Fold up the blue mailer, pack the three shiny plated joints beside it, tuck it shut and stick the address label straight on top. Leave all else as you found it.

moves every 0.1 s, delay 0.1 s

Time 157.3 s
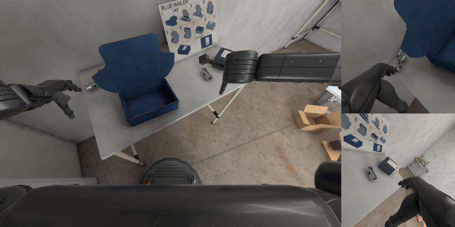C561 R563590340517598515553479582096t515488623i521605624m504606625r488606622l472604602e617537287 L409589313487599510510512401096t515512623i521396625m504394626r487393621l472395602e365538224 E500555

Re501508502 Le502508500
hold
R500499500
hold
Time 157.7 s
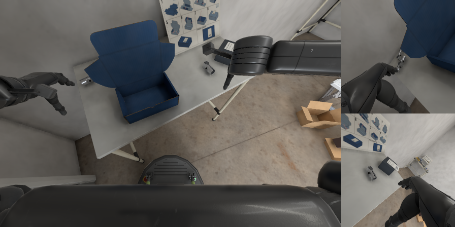C562 R563585337517597515553478582096t515488623i521605624m504606625r488606622l472604602e617534285 L409585311487599510511512401096t515512623i521396625m504394626r487393621l472395602e366535221 E500555

hold
hold
R498504520499505502500t500505501i500499500m500499500r500499500l500499500 L494503522499494498500t500499501i500501501m500501500r500502500l500501501
R494507540498511505500t500512502i500494501m500493500r500494500l500495503 L488506544499489497500t500494502i500507501m500507500r500508500l501505503
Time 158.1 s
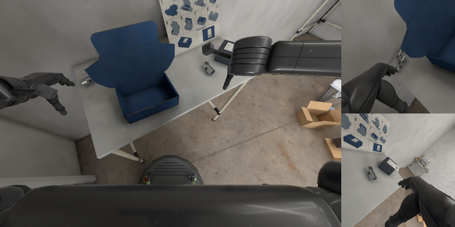C562 R563585340516598514555479581096t515489623i521604625m504606625r488606622l472604603e616535288 L408585314488599510513512402096t515512623i521396625m504394626r487394621l471396602e365538225 E500555

R491509552497513506500t500516501i500489501m500488500r500488500l500492504 L485510557498486496500t500488502i500512501m500512500r500513500l501509505
R492508552497513505500t500513500i500492499m500488500r500489500l500490505 L484509557498485496500t500486501i500512500m500511500r500513500l501509504
R493508550497513505500t500510500i500494499m500488500r500489500l500491504e468503525 L485508555498485496500i500510500m500511500r500513500l500509504
R494508549498514506500i500493499m500488500r499488500l500493502 L486507554498485496500i500510500m500512500r500506500l500508503
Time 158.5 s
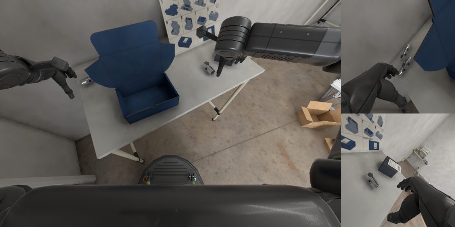C562 R560589358511599507569487571072t515505624i521592626m504593625r488594622l472593608e604537297 L403589333492600505531507405077t515500625i521410626m504406626r488408621l473405607e367560249 E500555

R494506548498513506500i499500500m499500500r499494500l500496501 L486507553498486497500i500504500m500506500r500505500l500509502
R494506548498513505500t500509500i500497500m500501500r500497500l500498500 L486506553499486497500t500498498i500503500m500505500r500504500e524519548
R493507547498513505500t500501500m500497500r500498500l500498500 L486507552499486497500t500496500i500499500m500501500e525512545
R493507544498512505500t500500499i500496500m500495500r500497500l500497500 L486506549500486497500t500501500i500501500m500502500
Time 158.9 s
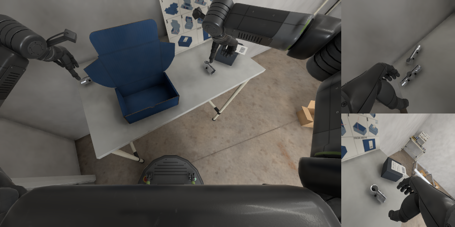C563 R557592378504600501582496557061t515513625i521588626m504588625r487585622l472588609e587540306 L397592355498600500550501413064t515494625i521416626m504416626r488416621l473416610e377570269 E500555

R496504529499508504500t500498500i500496500m500495500 L491503533500490498500t500498500i500502500m500502500
R499501511i500496500 L497499513t500497500
Rt500507500i500498500
Rt500501500 Lt500499500
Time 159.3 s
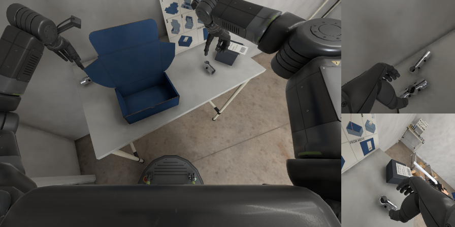C563 R555594387499600499587501549057t515511625i521583626m504583625r487583622l472585609e578542309 L394593366501600499559499419059t515492625i521418626m504418626r488417621l472416610e382570275 E500555

Rt500499500i500499500
L500500500t500498500
Rt500498500 L500500500t500499500
L499499500
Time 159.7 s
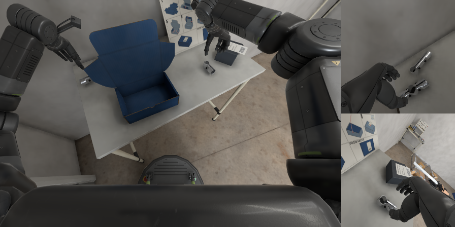C563 R555593388500600500587500549055t515512625i521582626m504582625r487583622l472585609e578542309 L394593366501600500559500419058t515490625i521418626m504418626r488417621l472416610e382571276 E500555

R500499499
Lt500499500
hold
hold
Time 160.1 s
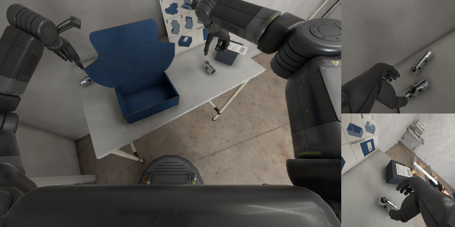C563 R555593388500600500587500549056t515512625i521582626m504582625r487583622l472585609e578542309 L393593366501600500559500419057t515490625i521418626m504418626r488417621l472416610e382571276 E500555

R504515498500501500500 L503515499t500499500
R506532496 L504531499
R507542496500502500500e502520501 L505541499500500501500
R506538497501502500500e500517501 L504538500
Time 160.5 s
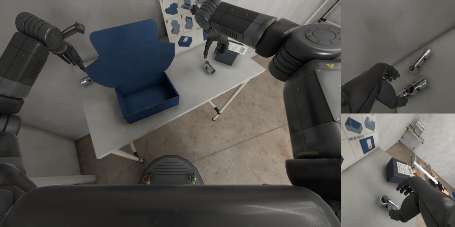C563 R556602387500600500588500548056t515512625i521582626m504582625r487583622l472585609e579547309 L394602366500600500559500419057t515489625i521418626m504418626r488417621l472416610e382575274 E500555

R504529498 L503529499
R502519498 L501519499
R501514498 L501514499
R501513498 L501513499
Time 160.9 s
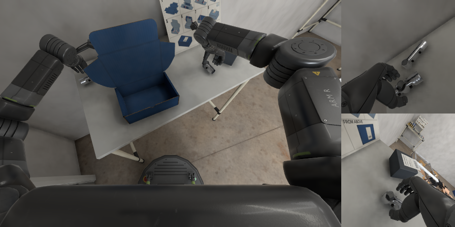C563 R557613387500600500588500547056t515512625i521582626m504582625r487583622l472585609e579552309 L395613366500600500559500420057t515489625i521418626m504418626r488417621l472416610e382578272 E500555

R501509499 L501508499500499500500
hold
hold
hold
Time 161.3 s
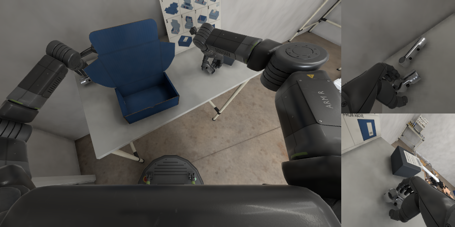C563 R557617387500600500588500547056t515512625i521582626m504582625r487583622l472585609e579553309 L395617366500600500560500420057t515489625i521418626m504418626r488417621l472416610e383579272 E500555

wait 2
R501498498 L501497498
L502496498
hold
R502498499
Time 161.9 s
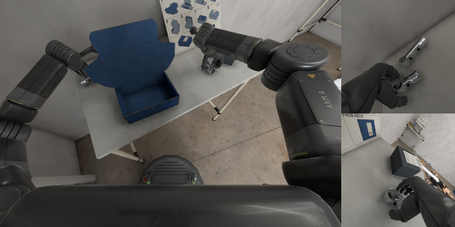C563 R557616386500600500588500547056t515512625i521582626m504582625r487583622l472585609e579553309 L395616366500600500560500420057t515489625i521418626m504418626r488417621l472416610e382579272 E500555

L501499499
R501499499t500501500i500499500m500498500r500498500l500498500 Lt500499500i500501500m500502500r500502500
Rt500505500i500495500m500495500r500495500l500495500 Lt500496500i500504500m500505500r500505500l500504500
Rm500495500r500495500l500495500 Lm500505500r500505500
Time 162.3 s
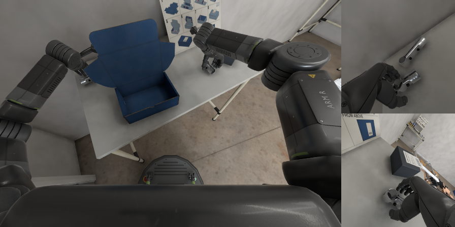C563 R557616386500600500588500547050t515514625i521579626m504579625r487579622l472581609e579553309 L395616366500600500560500420052t516487625i521420626m504421626r488420621l472418610e383579272 E500555

Rt500504500i500495500m500495500r500495500l500495500 Lt499496500i500505500m500506500r500505500
Rt500504500i500494500m500495500r500495500l500495500 Lt499496500i500505500m500506500r500505500l500503500
Rt500504500i500494500m500495500r500495500l500495500 Lt500496500i500506500m500506500r500505500l500503500
Rt500504500i500494500m500495500r500495500l500495500 Lt500495500i500506500m500506500r500505500l500503500
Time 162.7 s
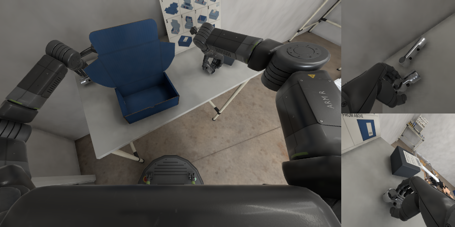C563 R557616386500600500588500547040t515518625i521573626m504573625r487574622l472575609e579553309 L395616366500600500560500420041t515483625i520426626m504428626r488426621l472422610e382579272 E500555

Rt500504500i500494500m500495500r500495500l500495500 Lt500495500i501506500m500506500r500505500l500503500
Rt500505500i500494500m500495500r500495500l500495500 Lt500495500i501507500m500506500r500505500l500503500
Rt500505500i500494500m500495500r500494500l500495500 Lt500495500i500501500m500506500r500505500l500504500
Rt500505500m500495500r500494500l500495500 Lt500494499m500506499r500505500
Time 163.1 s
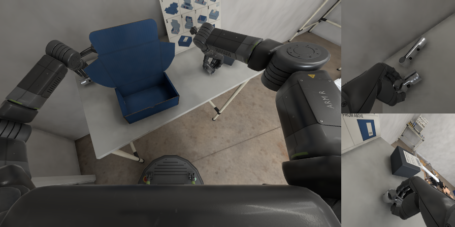C563 R557616386500600500588500547029t515523625i521567626m504567626r487567622l472569609e579553309 L395616366500600500560500420029t515478625i521432626m504435626r488432621l472426610e383579272 E500555

Rt500500499i500499500m500495500r500494500l500495500 Lt500496499i500504499m500502499r500506500l500505500
Rt500505499i500496499m500499500r500499500l500494500 Lt501484496i500511497m500504498r500507500l500510500
Rt501518495i500490497m500497498r500497499 Lt502473492i499516496m500507497r500503499l500511500
Rt501527493i500486496m500496498r501497499 Lt503468489i499517495m500508497r500505498
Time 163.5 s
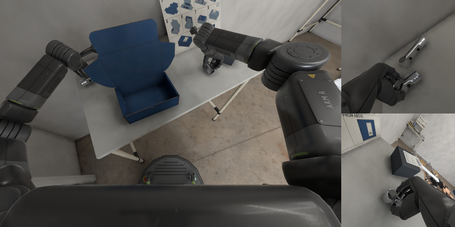C563 R557616386500600500588500547026t516524624i521564626m504565626r487564622l472562609e579553309 L395616366500600500560500420025t516475624i521434625m504437625r487436622l472436610e383579272 E500555

Rt501524493i499488496m500494497
Rm501492497r501496499 Lt502469489i499519494m501509497r501504499l500502500
Lt500475492i499517495m501507497r501503499
Lt500479494i499515496m501506498r501502499
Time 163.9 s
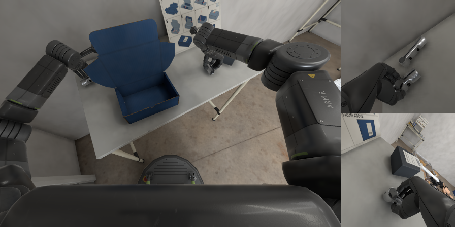C563 R557616386500600500588500547024t516526624i521563625m504566625r488564622l472561609e579553309 L395616366500600500560500420024t516474624i521433626m504437625r487437621l472440610e382579272 E500555

Lt500478493
Li500514496
R501498499
R501493499t499521494r500496498 L501492499
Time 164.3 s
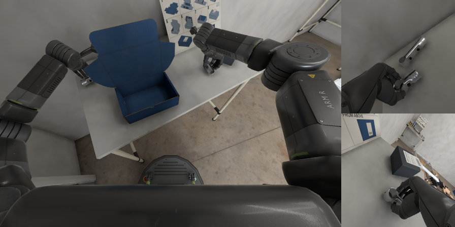C563 R557616386500600500588500547024t517526624i521563625m504566625r488564622l472561609e579553309 L395616366500600500560500420024t516475624i522434626m504437625r488436621l472440610e382579272 E500555

R501485499 L501484499
R501469499 L500468499t499476492i499515495
R501453499500500500500 L500452499t499475492i499516495e498482509
R501444499t499525492i500488496m501492497r500497499e499471499 L501443499t500472490i499518494m500508497e499478511
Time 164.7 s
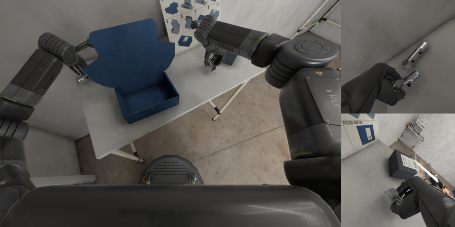C563 R557605386500600500588500547024t516526624i521563625m504566625r487563621l472561609e580548309 L395605366500600500560500420024t515474624i522434626m504437626r488436621l472440610e382575273 E500555

R501445498t499528490i500487495m501491496e498472499 L501444499t501469489i498519494
R501462499t500531489i499485495m500490496r501496499e497481499 L502462499
R501484499m500490496 L501483499
hold
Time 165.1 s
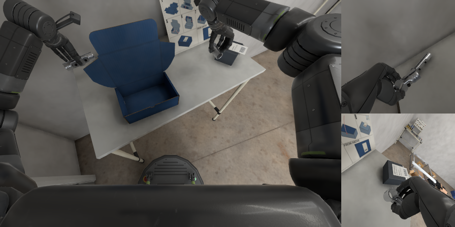C563 R557590386500600500588500547023t516526624i521563625m503566625r488564622l472561609e580539308 L395590366500600500560500420024t515474624i521433626m504437626r488436621l472440610e382569277 E500555

Rt500530489
R501498498 L502496499
R499497494500494500500 L504479497501501500500
R498497488500487500500 L508458496501501501500
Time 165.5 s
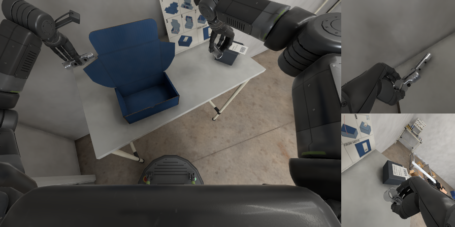C563 R557590385500600500586500551023t515526624i521563625m503566625r488564622l472561609e582539308 L396585365500600500559500420024t515474624i521433626m504437626r488436621l472440610e382568277 E500555

R497497484500482500500 L510444494502501501500
R497497482500481500500 L512442494502501501500
R496497483500481500500 L510444494501502501500
R496498484500481501500 L510445494501502501500
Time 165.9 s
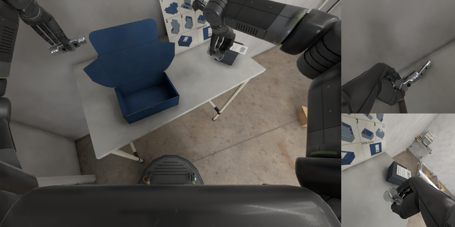C563 R555589379501600500571499570023t515526624i521563625m503566625r488564622l472561609e592538304 L399565364499600502558503419024t515474624i520433626m504437626r488436621l472440610e385560283 E500555

R496498484500481501500e522496488 L510443493
R497498483500481500500e520497488 L513444491501501501500e508469511
R497497483500482500500 L517449482502502501500e501464502
R496497483500482500500 L522457473503502502500e494465493
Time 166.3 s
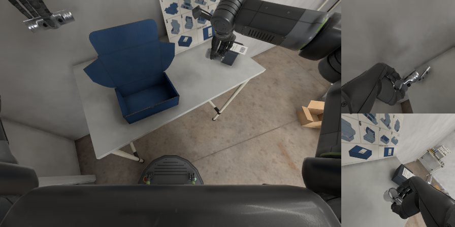C563 R553589372500600500548500588023t515526624i521563625m503566625r488564622l472561609e601538299 L405542359497600505556506417024t515474624i520433626m504437626r488436621l472440610e387548287 E500555

R496496483500481501500 L526467464503502502500e489467485
R496497483500481501500 L529476457503502502500e486465478
R496497484500482500500 L530482454502502501500e485466475
R495498484500481500500 L531485453502503501500e489465473
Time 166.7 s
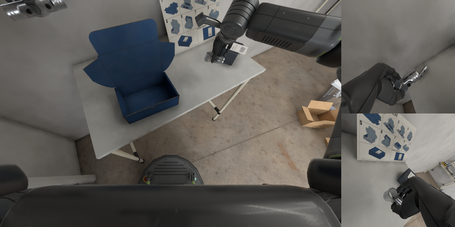C563 R551588367500600500526499597023t515526624i521563625m503566625r488564622l472561609e608538294 L415533344494599509554511416024t515474624i520433626m504437626r488436621l472440610e382534279 E500555

R496498484500481500500 L534489454502503501500e494466477
R497498484500481500500 L537493456502503501500e498470482
R496497484500481501500 L541498460503503501500e504469487
R496497484499482501500 L544504465503503501500e509469492
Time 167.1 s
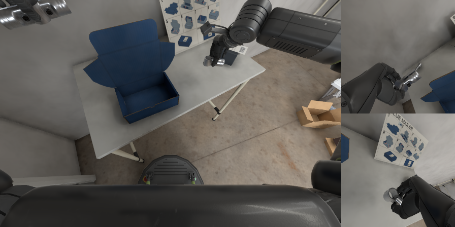C563 R549588360500600501498499600023t515526624i521563625m503566625r488564622l472561609e614539289 L429531327493599513550515415024t515474624i520433626m504437626r488436621l472440610e380521271 E500555

R497497489500488500500 L547509468503503501500e514466495
R499498495500495500500 L547513471502503502500e519464498
L543522479502503502500e520466499
L538533487502503501500e523473504
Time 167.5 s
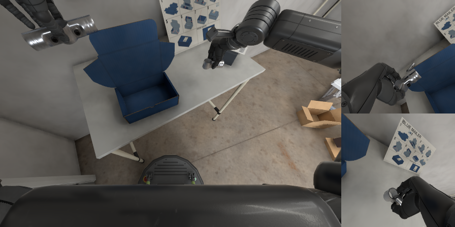C563 R548587358500600500487500599023t515526624i521563625m503566625r488564622l472561609e616539287 L448537316490598518546520414024t515474624i520433626m504437626r488436621l472440610e387507270 E500555

L529543497502503501500e521483510
L519547507e517497519
Rt499529489m501489496r500494498 L513550512501501500500e515508526
L511551514501501500500e515514530
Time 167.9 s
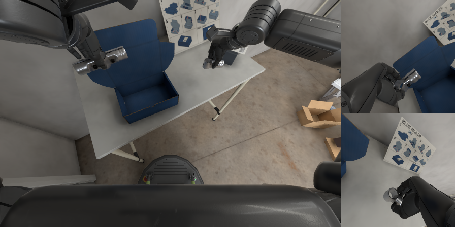C563 R548587358500600500487500599023t515526624i521563625m503566625r488564622l472561609e616539287 L457556318490597520543523413024t515474624i520433626m504437626r488436621l472440610e395504277 E500555

L511551514502502500500e517518531
L511551514502502500500e519520531
L511551513e520523531
L510550514501501501500e520526530
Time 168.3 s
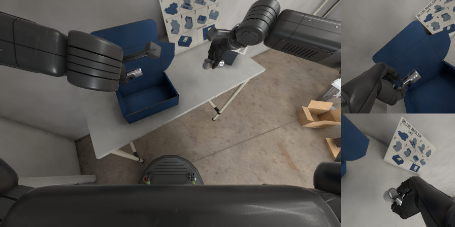C563 R548588358500600500487500599023t515526624i521563625m503566625r487564622l472561609e616539287 L462578324490597522542524412024t515474624i520433626m504437626r488436621l472440610e403512290 E500555

L507551513501501501500t501470489i500520493e518528527
L503552512
L500552510
L497551509501500500500
